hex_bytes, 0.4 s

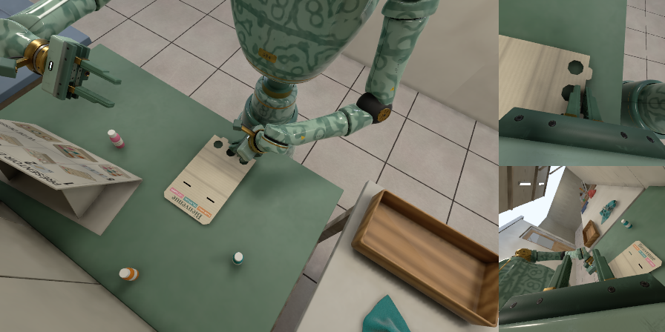R -248 422 367, 91 18 -38, -39 70 -60, 40. L 10 737 438, -52 79 34, 55 1 83, 8. Base. Camera 761, 7 89 44, 100 -8 0

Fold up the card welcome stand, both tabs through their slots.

800800800800800800A2F9A67D55EE9D480D96BFFF800800800
